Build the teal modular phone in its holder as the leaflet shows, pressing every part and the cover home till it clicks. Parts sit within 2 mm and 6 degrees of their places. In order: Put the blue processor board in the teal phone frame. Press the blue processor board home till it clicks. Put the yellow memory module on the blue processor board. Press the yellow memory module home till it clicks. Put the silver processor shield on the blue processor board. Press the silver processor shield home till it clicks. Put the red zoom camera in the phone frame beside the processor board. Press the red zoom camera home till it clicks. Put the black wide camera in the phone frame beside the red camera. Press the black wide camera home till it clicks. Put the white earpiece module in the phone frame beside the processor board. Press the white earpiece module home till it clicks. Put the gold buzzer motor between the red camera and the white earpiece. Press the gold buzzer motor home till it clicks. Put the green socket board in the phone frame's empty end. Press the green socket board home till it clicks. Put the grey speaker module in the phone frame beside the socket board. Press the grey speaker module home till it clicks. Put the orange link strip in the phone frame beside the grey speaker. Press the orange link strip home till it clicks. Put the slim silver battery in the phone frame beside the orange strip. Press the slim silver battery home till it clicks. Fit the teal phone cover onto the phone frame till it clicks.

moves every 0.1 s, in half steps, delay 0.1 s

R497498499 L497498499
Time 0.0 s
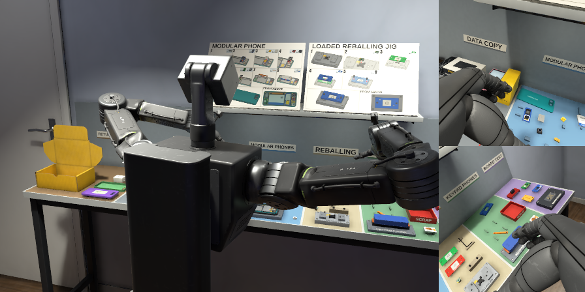C515 R614594534466556575593529520081t513490603i518589604m503590605r489590602l476588586e592568422 L504602611568568525537498407081t513510603i518411604m503411605r489410602l476412586e408564584

Rm500499500
Ri498500500m500484499r500491501l500498501
Ri496500500m500463488r500464495l502480506
Ri496500500m501452468r502446473l505455497
Ri497500500m502463463r502455456l506447474
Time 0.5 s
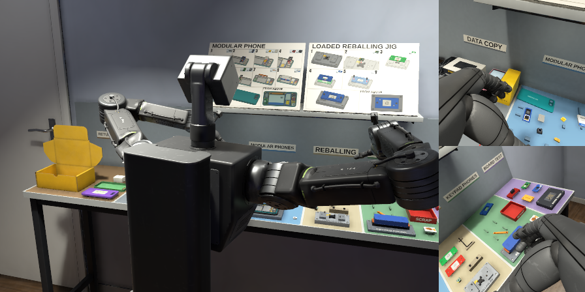C515 R614594534466556575593529520074t513490603i515589604m503564600r489568602l477577590e592568422 L503602611568568525537498407081t513510603i518411604m503411605r489410602l476412586e408564584

Rm502482471l504465460
Rm501495487
Rm500498494l500501485
Rm500500496r500500498l500501496
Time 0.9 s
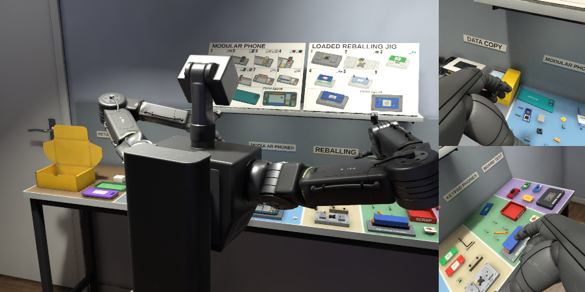C515 R614594534466556575593529520061t513490603i513589604m505536566r491533560l482532553e592568422 L503602611568568525537498407081t513510603i518411604m503411605r489410602l476412586e408564584

R497494499r500500496l500500498 L497494499
R497480499e500482500 L497482499e500482500
R499462498r500500498e500466500 L497462499e500464500
R499446498r500500499e500452500 L499446498e500450500
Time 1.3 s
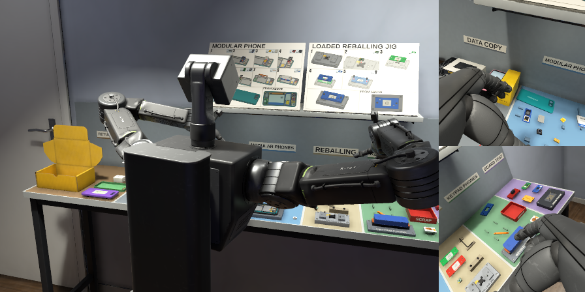C515 R614592534466556575593529520061t513489603i513589604m505537563r491533556l482533550e592567422 L503600611568568525537498407081t513510603i518411604m503411605r489410602l476412586e408563584

R497442497e503452501 L499442498e500450500
R497442499e503452501 L497444499e500450500
R497448499e503450501 L497448499e500450500
R497456499e500450500 L497458499e501452502
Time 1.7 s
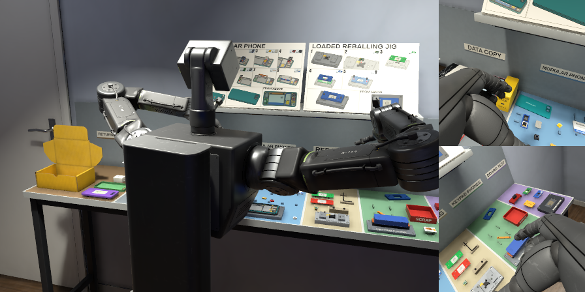C515 R614582534466556575593529520061t513489603i513589604m505537563r491533556l482533550e592559422 L504590611568568525537498407081t513510603i518411604m503411605r489410602l476412586e408554584

R497474499e500460500 L497474499e503464503
hold
hold
hold
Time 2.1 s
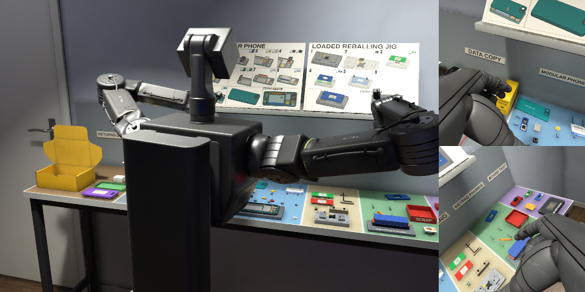C515 R614578534466556575593529520061t513489603i513589604m505537563r491533556l482533550e592551422 L503586611568568525537498407081t513510603i518411604m503411605r489410602l476412586e408547584

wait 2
L487504500501506502500
L475512502500514506500
L461522502501522510500
L451526503502528514500
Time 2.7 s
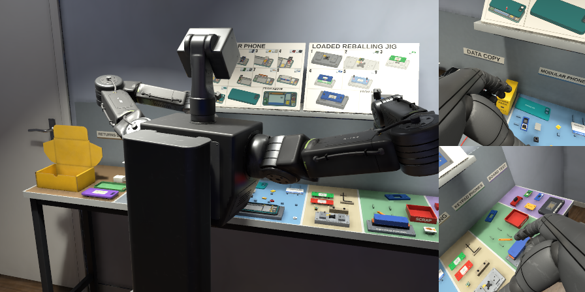C515 R614578534466556575593530520061t513489603i513589604m505537563r491533556l482533550e592551422 L502587611568570523534498406081t513510603i518411604m503411605r489410602l476412586e405549584

L443532506503532516500
L437536508506536517500
L433540507506538519500
L433540507509538520500
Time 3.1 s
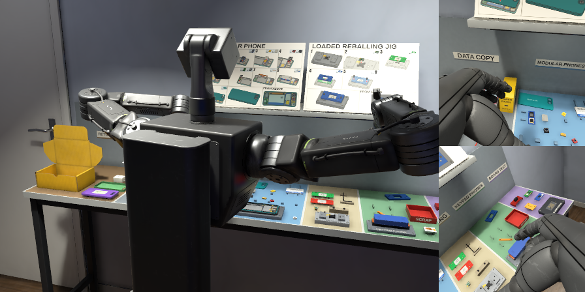C515 R614578534466556575593529520061t513489603i513589604m505537563r491533556l482533550e592551422 L493593612565575512515502401081t513510603i518411604m503411605r489410602l476412586e393560577

L433536507511540520500
L433536507510540518500
L432532505512540517500
L432530505514540517500
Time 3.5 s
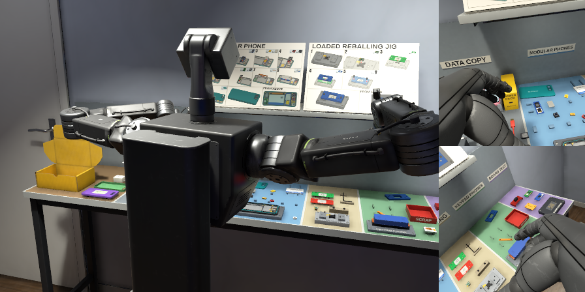C515 R614578534466556575593529520061t513489603i513589604m505537563r491533556l482533550e592552422 L481600613557582501490508401081t513510603i518411604m503411605r489410602l476412586e381574566

L434526505514540517500
L434526505516540516500
L434522505516540516500
L434520505517540513500
